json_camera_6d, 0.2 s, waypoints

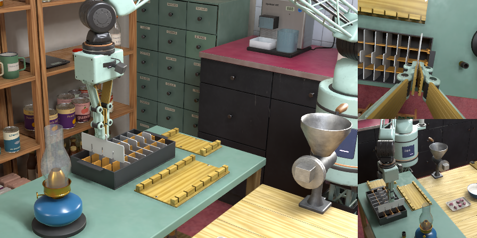R -226 35 1580, -1 94 35, -59 28 -76, 1. Camera 747, 3 -94 -35
{"arm": {"position": [-0.226, 0.035, 1.580], "rotation": [0.806, 0.218, -0.550, -0.592, 0.275, -0.758], "gripper": 0.001}}

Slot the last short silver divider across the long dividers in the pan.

{"arm": {"position": [-0.231, 0.038, 1.585], "rotation": [0.808, 0.229, -0.544, -0.589, 0.271, -0.761], "gripper": 0.000}}
